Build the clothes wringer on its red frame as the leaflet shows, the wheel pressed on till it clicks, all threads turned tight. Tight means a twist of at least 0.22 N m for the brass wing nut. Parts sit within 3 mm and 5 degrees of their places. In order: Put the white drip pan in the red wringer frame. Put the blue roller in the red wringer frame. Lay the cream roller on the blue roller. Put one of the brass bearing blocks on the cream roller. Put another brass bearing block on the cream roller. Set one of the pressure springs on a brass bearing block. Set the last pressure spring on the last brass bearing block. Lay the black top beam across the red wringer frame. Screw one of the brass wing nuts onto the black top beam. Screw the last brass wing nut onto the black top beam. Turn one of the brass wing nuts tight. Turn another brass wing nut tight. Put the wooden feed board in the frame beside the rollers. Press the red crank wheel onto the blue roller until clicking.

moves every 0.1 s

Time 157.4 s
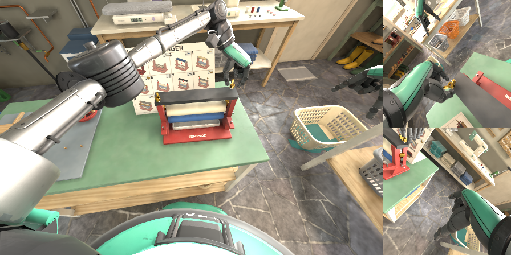C555 R619571327499600500475500597072t515488623i516605624m506544575r490540567l478538562e626526221 L536581361499600497403500525014t515474624i515432625m506457574r490460566l479461559e460536309 E506550

R494499502500499500500t500505501i500495501m500500499r500500499l501501498 L500492500
R483497506500498500500t500511501i500489501 L500480500
R467495512500495500500t500512501i500489501 L497466499
R453494518500493500500t500513500i500488500 L492457497500501500500e491479503
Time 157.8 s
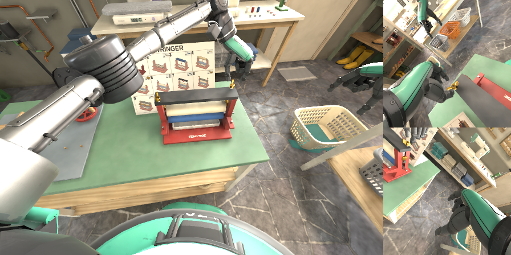C555 R613570330499600500472500596057t515498624i516595625m506544574r490540566l479539560e627527224 L536574361500600497403500525014t515474624i515432625m506457574r490460566l479461559e460533309 E506550

R444492522500490500500t500512500i500487500 L480457495500503500500t500499500i500501500e478480505
R441492523500488500500t500513500i500487500 L465463491500504500500
R440492523500486500500t500514500i500487500 L451475488500505500500
R440491523501485499500t500512500i500488500 L441484486500506500500
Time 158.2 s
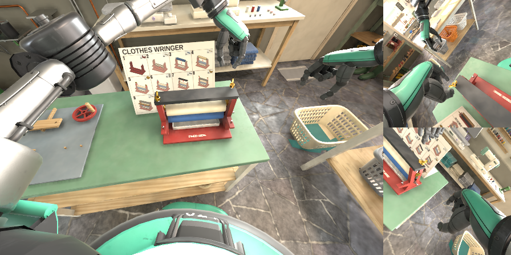C555 R590567339499600500457500590034t515513624i516580625m506544574r490540566l479539560e625534239 L524559358500600498404500530013t515473624i515433626m506457574r490460566l479461559e445527311 E506550

R440492523501485499500t500510500i500488500 L436494484500506500500
R440492522501485500500t500508500i500493500e482510548 L436501483500507500500e440509490
R440494522500485500500t500508500i500496500e478507548 L436506483500507500500e443508486
R441495522500485500500t500503500i499497500e475505547 L436508483499507500500
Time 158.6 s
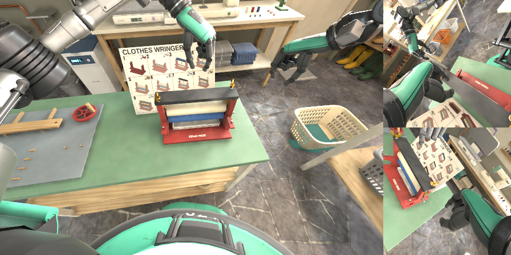C555 R566564348500600500439500579017t515524624i516569625m506544574r490540566l479539560e619539258 L499559351500600500408500538012t515473624i515433626m506457574r490460566l479461559e422531308 E506550

R441499522500486500500t500503500 L437511483499507500500
R442501522501488500500t501510497i501489497m500500499r500501499l500500499 L438515484499507501500
R449507520501490500500t500501500i500499500m500500501l500499500 L445520486500506501500
R460514515501493500500t500508498i501492498m500500499l500500499 L455526488500504500500
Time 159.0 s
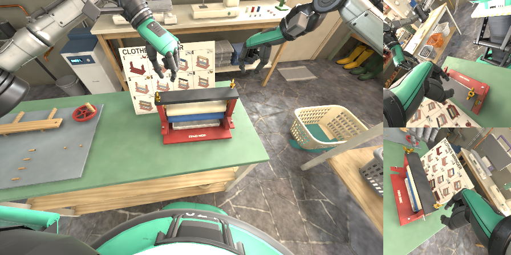C555 R543565357500600500426500567006t516531623i516562624m506544574r490540566l479539559e606541276 L475564345500600500411500546012t515473624i515433626m506457574r490460566l479461559e404535299 E506550

R474518509501496500500t499496501i499504501m500500501l500500501 L470528491499503500500
R487519504501498500500i499503501r500500501 L485525495e489506490
R497515502 L496517498
R501509500 L500508500
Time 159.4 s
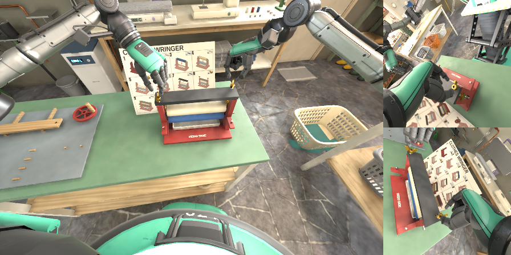C555 R536572360500600500423500564011t515528624i515565625m506544575r490541566l479539560e602544279 L467574342500600499412500548012t515473624i515433626m506457574r490460566l479461559e398539294 E506550

Ri500501500l500500499
hold
R500499500
R500501500 L500501500
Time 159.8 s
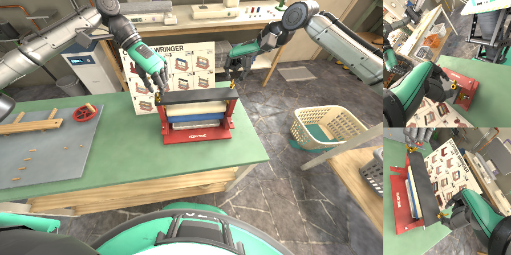C555 R536573360500600500423500564012t515528624i515566625m506544575r490541566l478539559e602545279 L467574342500600499412500548012t515473624i515433626m506457574r490460566l479461559e398539294 E506550

R502509501 L500510500501500500500
R503518501500503501500 L500518500501502501500
R502516501499521501500 L500516500501508501500
R501506500499542500500 L501506500500515500500
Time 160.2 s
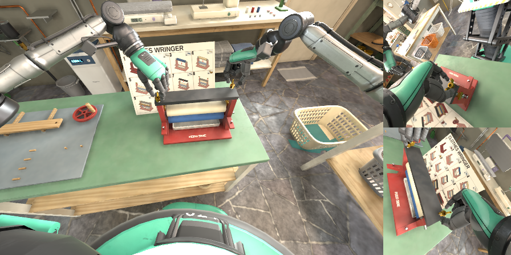C555 R537578360500600500430500571012t515527624i515566625m506544575r490541566l478539559e603547277 L467580343499600500415499552012t515473624i515433626m506457574r490460566l479461559e398541294 E506550

R500499500500555499500 L500500499500520500500
R500499499501559499500 L500499499500521500500
R498499500501561500500 L500500500500522500500
R499499501500563500500 L500500500500522500500
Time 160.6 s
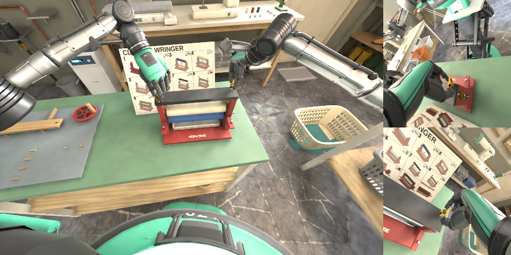C555 R537578360499600499501501600013t514527624i515567625m506544575r490541566l478539559e600547280 L467580343500600500433500574012t515473624i515433626m506457574r490460566l479461559e404541299 E506550

R499499501500563499500 L500500500500523500500e516495511
R499499501500563498500t502500501 L500500500500522501500
R498499500499561498500e451493528 L500499500500521501500e514487510
R497500499499557499500t503501500e459465526 L500499500500520500500i500501500e512484508
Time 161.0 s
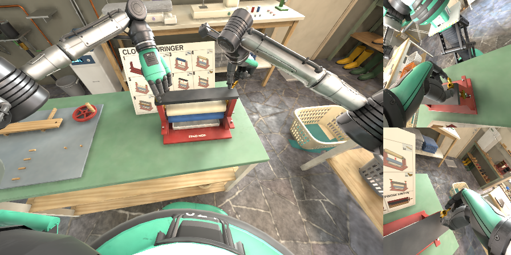C555 R537578360498600500576502565014t513526625i515566625m506544575r490541566l478539559e583547291 L467580342499600500458500591013t516473624i515433626m506457574r490460566l479461559e410538303 E506550

R499495500499547499500e470446521 L500495500500517500500t498500500e510481507
R502484500500528498500t503502500e483451512 L500487500e506481504
R502479500500501499500e501464502 L500482500500494500500e496482499
R502484500500470500500e526476491 L500486499500469500500t498499500i500502500e478491489
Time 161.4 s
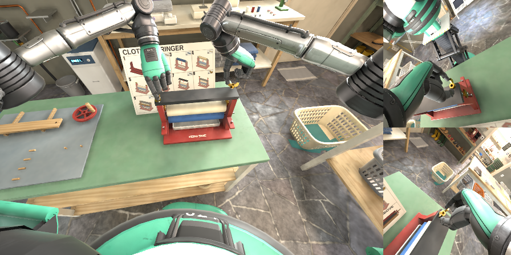C555 R536575360499600500595501531013t516527625i515566625m506544575r490541566l478539559e576530296 L467576342500600500469500595013t515473624i515433626m506457574r490460566l479461559e412531304 E506550

R501494499499448500500e544486482 L500495499500448500500e462500478
R500499498499439500500t499500500e551495475 L500499499500438500500t501500500e454507470
R499499498500437500500t499499500 L500500500500436499500t501500500
R500499499500436501500 L500500500500436499500
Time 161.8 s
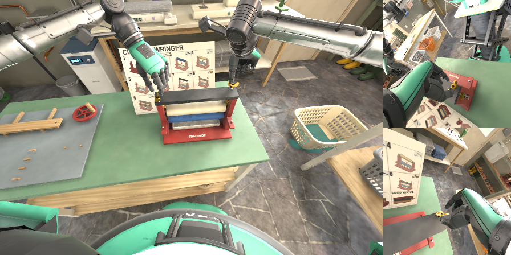C555 R537573360500600499547501588012t516528625i515566625m506544575r490541566l478539559e594526287 L467574343498600500412498547012t515473625i515434626m506457574r490460566l479461559e396532294 E506550

R500499499500437501500e538505470 L500499499501438499500e461495460
R500498499501440501500 L501499499501441499500
R500499499501443501500 L501499500501443498500
R501500501501446502500 L500500500501445498500
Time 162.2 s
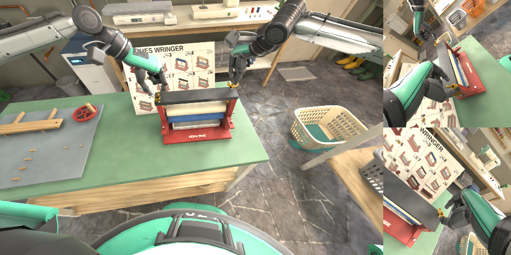C555 R536573360501600499467501594013t516527625i515566625m506544575r490541566l478539559e605529278 L467575343498600500406498467012t515473625i515434626m506457574r490460566l479461559e384530281 E506550

R501499502500447502500 L500499500501446499500
R501499502500447501500 L501499500501447500500
R500499501500447501500 L501500500501447500500e505492508
R500500500500447501500e474507522 L500499501501446500500
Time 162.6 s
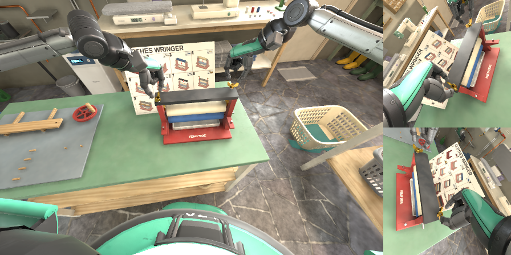C555 R537573360501600500412501548013t516527625i515566625m506544575r490541566l478539559e603533281 L467574342499600499452499412012t515473625i515434626m506457574r490460566l479461559e382528278 E506550

R500500500500443501500 L500499501501442500500
R499499500500440501500 L500499501501439500500
R499501500500440500500e439491534 L500500500501440501500
R499501500500445500500 L500500501500445501500
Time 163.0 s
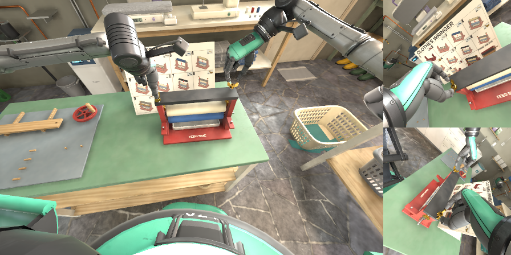C555 R537574360499600500404499471013t516527625i515566625m506544575r490541566l478539559e584533293 L467574343500600500530500404012t515473625i515434626m506457574r490460566l479461559e393527291 E506550

R500508500500464499500 L500508500500464501500e531501525
R500516499499486499500 L501517499500486501500
R501516499500516498500 L500515499500515501500
R500507499500539499500 L501507499500539501500
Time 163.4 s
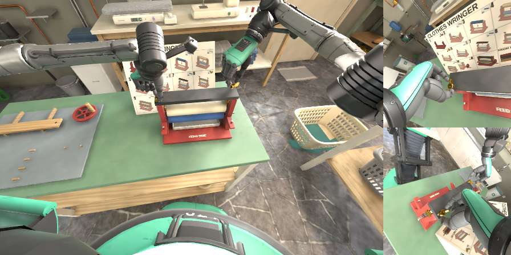C555 R536578360499600500414500449013t516527625i515566625m506544575r490541566l478539559e575533296 L467579343500600500551500414012t515473625i515434626m506457574r490460566l479461559e399528296 E506550

R501500499500554500500 L500501498500554500500
R501498499500560500500e561504465 L500499498500560500500
R500498500501561501500 L500499499500561500500
R499498500501558501500 L500499499501558499500i500501499
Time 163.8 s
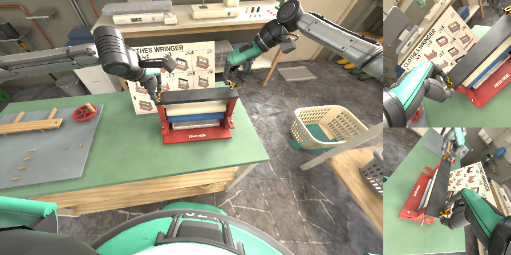C555 R537578360501600500403501524013t515527625i515567626m506544575r490541566l478539559e598536284 L467579343498600499477499403013t516473625i515433626m506457574r490460566l479461559e385529282 E506550

R499498500501554501500 L500499500500554498500
R499499499501551501500t500501499 L500499500500551499500t498500500
R499499499501549501500e510482491 L500499500500550499500i500502499
R500499499500549501500t501501499 L500499500500550499500
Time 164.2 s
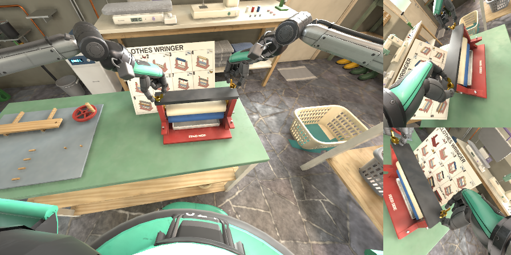C555 R537578360500600500442500582013t513527624i515567625m506544575r490541566l478539559e606531277 L467580342498600500419498442013t515473625i515433625m506457574r490460566l479461559e382530278 E506550

R500499500500551500500t502501500 L500499500500552498500e512502517
R499500500500554500500t503501500 L500499500500554499500
R499499501500558499500e474492523 L500499501500558499500i500501500e527501533
R499499501500561499500t503501500 L500499500500562499500t498500499
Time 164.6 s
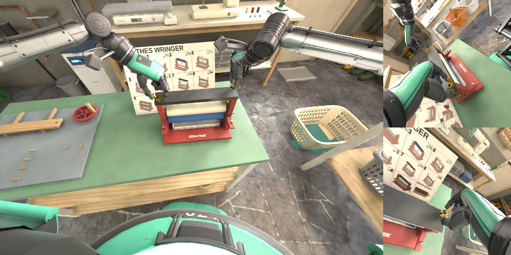C555 R537578360498600499512501599013t514527624i515567625m506544575r490541566l478539559e601528282 L467580343498600501401498511013t515473625i515434625m506457574r490460566l479461559e389531287 E506550

R500499501500563498500t503501500i500499500 L500499500499564500500
R500499501500564498500e450500531 L500499500499564500500e547501537
R499500500500564498500t503501500e445498528 L500499500499564500500t500497500i501502500
R499496500500557498500e449486521 L500496500499557500500t500492499i501507499m500500498r500500498l500500499
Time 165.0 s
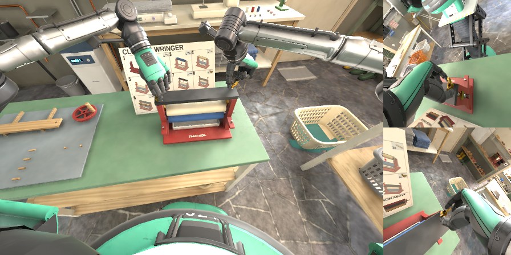C555 R537578360498600500583502555013t514527624i515566625m506544575r490541566l478539559e583527293 L467580342500600501444500583013t515473624i515433625m506457574r490460566l479461559e406531301 E506550

R500487499499535499500e466478512 L501487500499535501500t501487497i502512497m500500497r500500497l501500497
R500480500e486478503 L501481500500514501500t501488497i502512497m500500497
R500484499t503502500e496485500 L500484499t500494498i501506498m500500497r500500497l501499497
R500493499500500499500t501501500 Lt499510502i498491502m500500502r500500502l500500502
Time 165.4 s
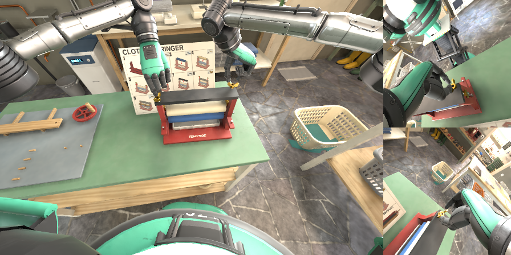C555 R536573360499600500596501527012t517528624i515566625m506544575r490541566l478539559e575520296 L467574342500600500473500596000t516461621i517445622m506457571r490460563l479461556e412528304 E506550

Rt499500500 Lt499512503i498489503m500500502r500500502
Rt498499500
Lm500500502r500500502
Ll500500501
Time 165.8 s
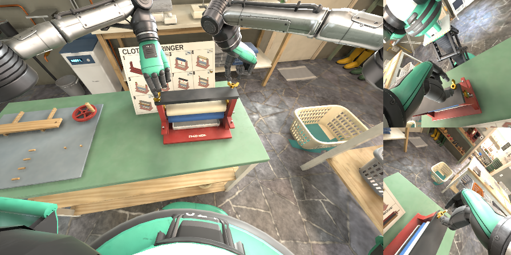C555 R537573360499600500596501527012t516528624i515566625m506544575r490541566l478539559e575519296 L467574342500600500473500596011t515472624i515434625m506457573r490460565l479461559e412528304 E506550

Lr500500501
R501499499
L500500499
hold
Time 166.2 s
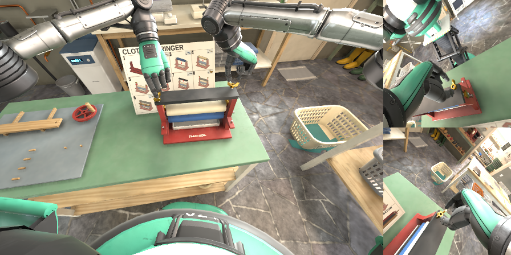C555 R537573360499600500596501527012t515527624i515566625m506544575r490541566l478539559e575519296 L467574342500600500473500596012t515473624i515434625m506457574r490460566l479461560e412528304 E506550

hold
R499500499500476500500e518486491 L500499500500476500500
R499500499500452500500 L500499501500451500500
R499499498500439500500 L499499500500437500500
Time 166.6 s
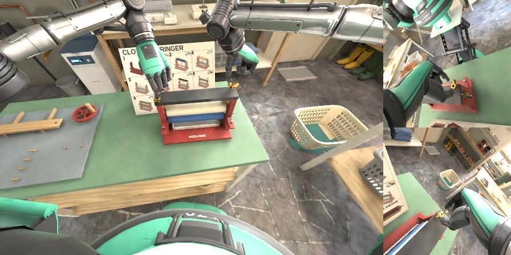C555 R537573360500600500584500555012t515527624i515566625m506544575r490541566l478539559e582516292 L467575342499600500445499583012t515473624i515434625m506457574r490460566l479461560e406529301 E506550

R499500497500437501500 L500500499500437499500e452502465
R499499498501436501500 L500499500500436499500
R500500499501437501500 L501499500500437499500
R500500499501440500500e533511474 L501499500501440499500
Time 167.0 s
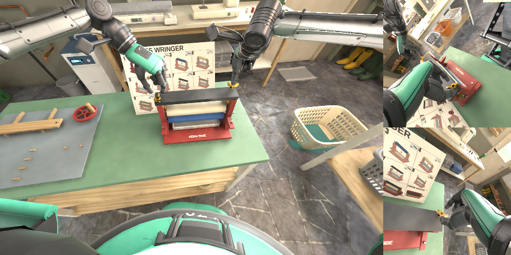C555 R536573360500600500513500599012t515527624i515566625m506544575r490541566l478539559e600518282 L467575343498600499401498512012t515473624i515434625m506457574r490460566l479461560e389529287 E506550

R500500499501444501500 L500499499501444499500
R500498500501447501500 L500499499501447499500e482491475
R501499501500450501500 L501499500501450499500
R500499501500451501500 L501499500501451499500
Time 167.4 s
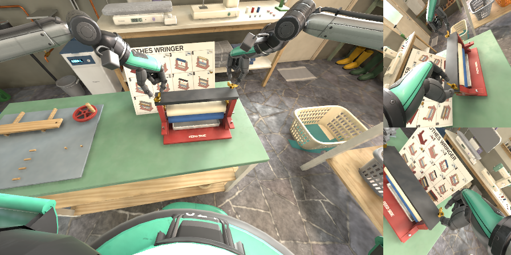C555 R537573360501600500443500582012t515527624i515566625m506544575r490541566l478539559e606522277 L467574343499600500419499442012t515473624i515434625m506457574r490460566l479461560e382526278 E506550

R500500501500450501500e490526512 L500500500500450500500
R500500501500448501500 L500500500501448500500e508502512
R500501500500445501500 L500499501501445501500
R500500500500441500500 L500499501501441501500
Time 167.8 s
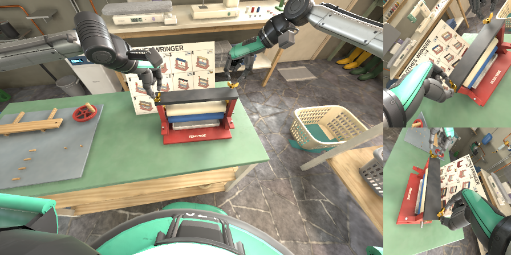C555 R537573360500600501403500525012t515527624i515566625m506544575r490541566l478539559e599530283 L467574343500600499477499403012t515473624i515434625m506457574r490460566l479461560e384527281 E506550

R499501500500438500500 L500499501500439501500e538494542
R499500500500438500500 L500500500500438501500e545492543
R499504500500452500500 L500504500500451501500
R500514499499474499500 L500514499500474502500
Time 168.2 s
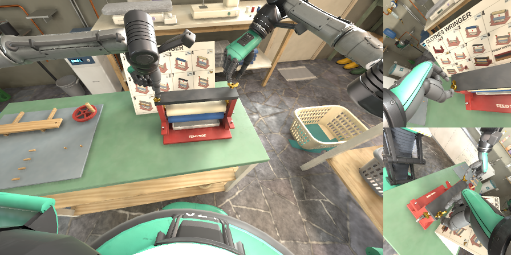C555 R536574359498600501414499448012t515527624i515566625m506544575r490541566l478539559e577530295 L467574343501600500553500415012t515473624i515434625m506457574r490460566l479461560e399524295 E506550

R501518499499504498500 L500517499500505502500
R500511499500533498500 L500511499500534501500
R501502499501553499500e565508471 L500503499500553500500
R501498498500562500500 L500500498500561500500
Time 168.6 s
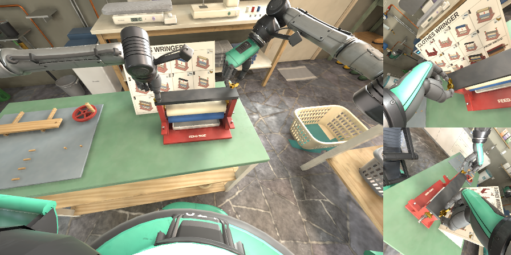C555 R536579360501600501403501477012t515527624i515566626m506544575r490541566l478539559e587534291 L467579343499600499523499403012t515473624i515434625m506457574r490460566l479461560e392527290 E506550

R500498498500562501500 L500499498500562500500
R499498499501559502500e541491469 L500499499500559499500
R499499500501555502500 L500499500501555499500t499500500
R499499499501552501500 L500498500501552498500
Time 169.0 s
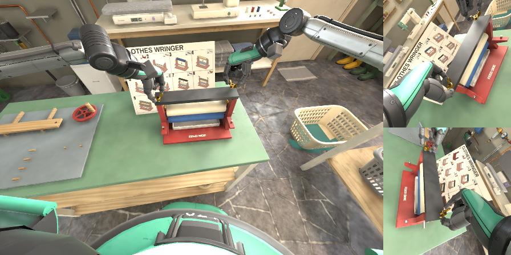C555 R537578360501600500416501555013t514527624i515566626m506544575r490541566l478539559e604531279 L467580342498600499446498416013t516473624i515433626m506457574r490460566l479461560e382528278 E506550

R499499499501550501500 L500499500500550499500
R499498499501550501500t503501501e502481497 L499499500500550499500e504501507
R499499499501551501500 L499499500500551499500
R499499500500553500500 L500499500500553499500t498499500
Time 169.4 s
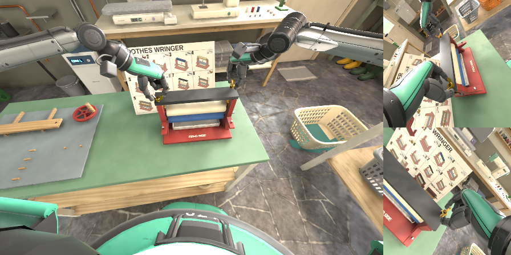C555 R537578360500600500470500595013t514527625i515566626m506544575r490541566l478539559e606525277 L467580342498600500405498469013t516473625i515433626m506457574r490460566l479461560e383529280 E506550

R498500500500557500500t503501500e475491522 L500499500500557499500i500502499
R499499501500561499500 L500499501499561499500
R499499501501563499500 L500499501499564499500e542502540
R500499501501564499500t502501499e451499531 L501499500499564500500e547497539
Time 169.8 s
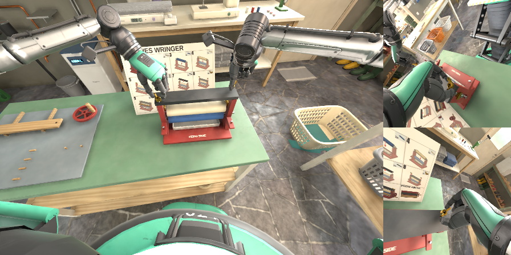C555 R537579360499600499548501587013t515527625i515566626m506544575r490541566l478539559e594523287 L467580343500600500412500548012t515472625i515434625m506457574r490460566l479461560e396532293 E506550

R500499500501564499500 L501499500500564500500t498500499
R500497500500560499500i499500499e448495523 L500497500500560501500e546494527
R500489500500540499500e463486513 L500489500500540501500i500501500
R500479500501514499500e483473503 L500480500500513501500
